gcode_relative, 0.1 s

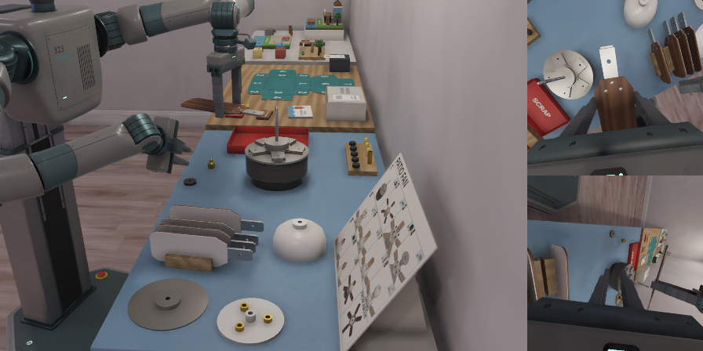R 504 -85 224, -8 83 -55, -5 55 83, 25. L 546 116 295, 0 0 -100, -13 -99 0, 84. Base. Camera 1146 -1210 771, -32 85 -43, 94 34 -1

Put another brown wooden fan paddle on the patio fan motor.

T1 G91 G1 X7.2 Y-13.4 Z-14.0 A-8.2 B-1.0 C0.8 S24.9
T2 G91 G1 X8.8 Y24.9 Z3.0 A0.0 B0.1 C-6.1 S73.9
